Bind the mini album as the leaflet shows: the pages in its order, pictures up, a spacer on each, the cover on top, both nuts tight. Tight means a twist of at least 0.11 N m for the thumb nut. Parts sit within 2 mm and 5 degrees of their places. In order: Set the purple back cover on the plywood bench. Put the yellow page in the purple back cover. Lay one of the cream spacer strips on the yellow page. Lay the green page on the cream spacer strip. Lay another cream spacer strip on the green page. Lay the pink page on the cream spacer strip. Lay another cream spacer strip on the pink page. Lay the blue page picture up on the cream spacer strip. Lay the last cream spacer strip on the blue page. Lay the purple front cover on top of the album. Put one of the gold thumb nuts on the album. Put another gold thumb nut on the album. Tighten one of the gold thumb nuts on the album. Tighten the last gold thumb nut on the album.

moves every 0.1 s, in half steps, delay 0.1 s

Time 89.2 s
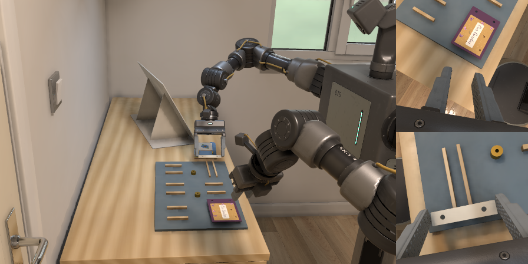C522 R514658582503585447400500494084e554578661 L526633466478582553592499539027e576590382

R486490578500512500500
R486504578500510500500
R490512563500506500500
R493516549502504499500
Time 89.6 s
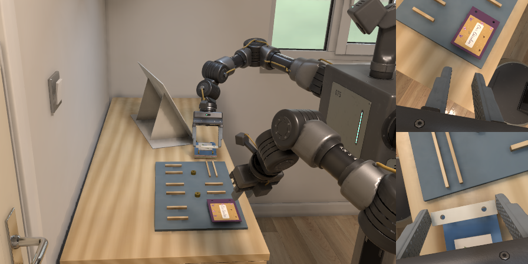C522 R511657598499584446400500501084e563580667 L526633466478582553592499539027e576590382

R495512525
hold
hold
hold
hold
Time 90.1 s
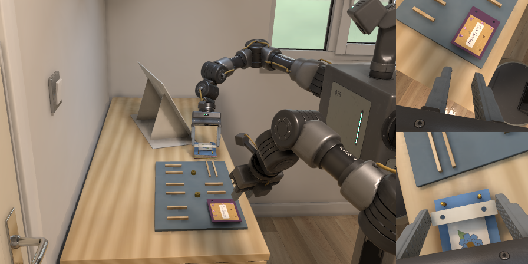C522 R511659601499585447400500502084e564580668 L526633466478582553592499539027e576590382

hold
R501500502
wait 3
R501500497
R500500493
R499500488
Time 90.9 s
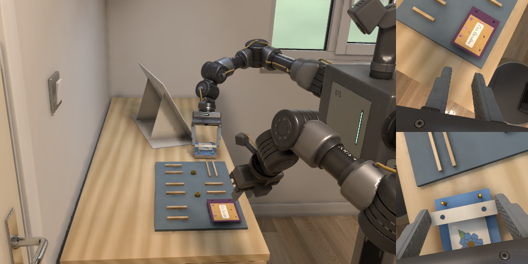C522 R511659601499585447400500502084e564580668 L526633466478582553592499539027e576590382

R501500487
R502502489
R500502490
R499500488
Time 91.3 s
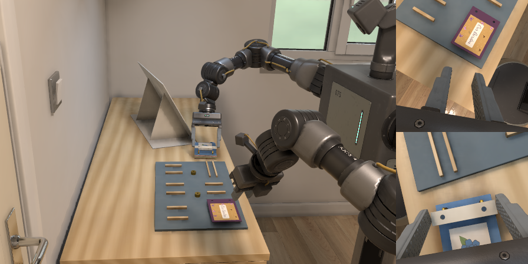C522 R511659598499585447400500502084e562580667 L526633466478582553592499539027e576590382

R501500487
R500504490
R501508494
R500510500
